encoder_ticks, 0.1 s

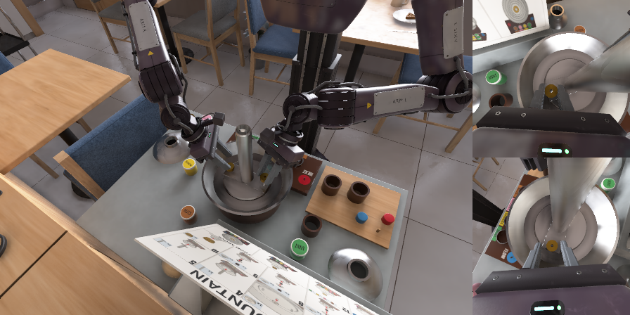R joints 82 31 -108 82 -54 23 -153, 472 -56 899, -22 45 -87, 90 44 0, 38. L joints 18 32 -40 111 -55 -60 -99, 470 68 899, 46 -20 -87, -40 -92 0, 25. Torso joints 810. Base. Camera 802 230 1455, -49 -37 -79, -52 85 -8
2976,2402,824,2983,1435,2305,308,38,2251,2411,1591,3309,1418,1360,926,25,810,0,0,2048

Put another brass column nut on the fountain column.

2973,2399,823,2978,1438,2305,307,38,2251,2414,1583,3306,1432,1362,919,13,810,0,0,2048
